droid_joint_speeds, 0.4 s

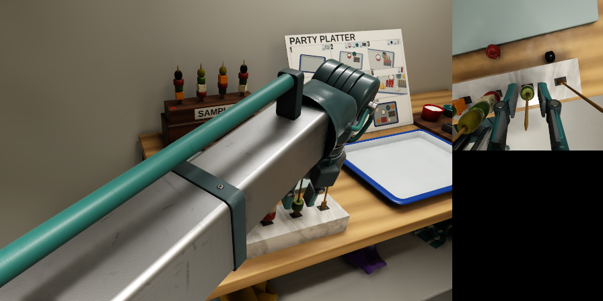R joints 63 97 130 128 12 -88 -51, 430 -647 77, 25 -5 -97, -20 -98 0, 30. Torso joints 579. Base. Camera 70 -347 442, 79 -34 -52, -38 -92 3

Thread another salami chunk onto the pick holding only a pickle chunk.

[-0.03, 0.25, 0.024, 0.024, -0.01, -0.27, 0.06, 0.65, 0.000, 0.000, 0.000, 0.000]
